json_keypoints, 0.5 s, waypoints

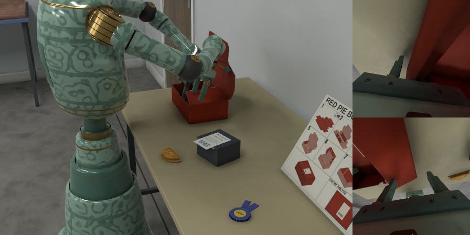R 427 -61 912, -33 2 -94, -3 -100 -1, 80. L 437 193 803, -28 -1 -96, 0 -100 1, 40. Base. Camera -166 -1721 1638, 26 87 -43, 95 -30 -2
{"right": {"points": [466.0, -63.3, 1025.4, 428.2, -11.4, 912.5, 425.2, -111.0, 911.6]}, "left": {"points": [470.8, 194.1, 917.8, 437.3, 163.0, 802.9, 437.3, 222.7, 802.2]}, "base": [0.0, 0.0, 0.000]}

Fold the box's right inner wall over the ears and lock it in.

{"right": {"points": [467.1, -50.2, 983.9, 428.8, 1.3, 870.9, 426.1, -98.3, 870.3]}, "left": {"points": [472.5, 189.6, 904.0, 431.0, 161.8, 790.9, 432.3, 221.4, 791.5]}}
